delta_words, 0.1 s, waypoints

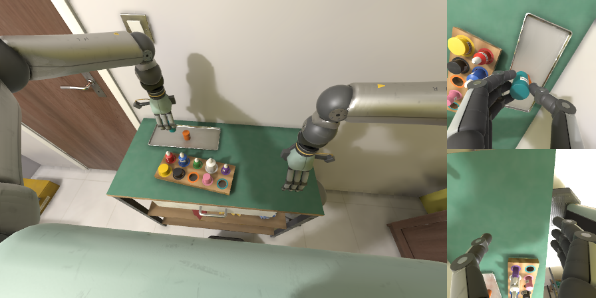R 236 551 269, 0 100 -1, -9 -1 -100, 105, tips 0 -62 145, 23 60 147, 0 60 147, -23 60 147. L -235 538 499, 1 100 1, -16 -1 99, 28, tips 0 21 144, 23 -18 145, 0 -24 147, -23 -18 145. Base. Head 5 56. Camera 1492, 0 83 56, 100 0 0

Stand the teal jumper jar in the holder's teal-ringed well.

R right 0 tipaway 0 open 1t500500500i500500500m500500500r500500500 L right 38 up 13 near 40 tipaway 0 close 14t500495498i500500500m500510498r500500500 B500500500 E497499
